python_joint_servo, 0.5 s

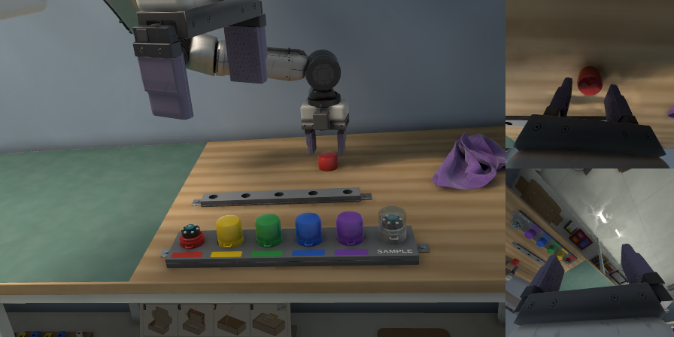R joints 79 11 -83 101 80 -97 89, 446 49 383, 0 0 -100, 0 -100 0, 94. L joints -23 37 30 78 44 -78 76, 205 659 50, 0 0 -100, 95 31 0, 54. Torso joints 551. Base. Camera 752 -289 500, -57 71 -41, 80 58 -11
right.servo_j([1.375, 0.186, -1.441, 1.756, 1.398, -1.696, 1.546])
right.gripper.move(0.094)
left.servo_j([-0.406, 0.654, 0.527, 1.358, 0.774, -1.358, 1.322])
left.gripper.move(0.054)
torso.move(0.551)
base.move(0.000, 0.000, 0.000)

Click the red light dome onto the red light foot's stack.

left.servo_j([-0.358, 0.642, 0.491, 1.259, 0.756, -1.298, 1.282])
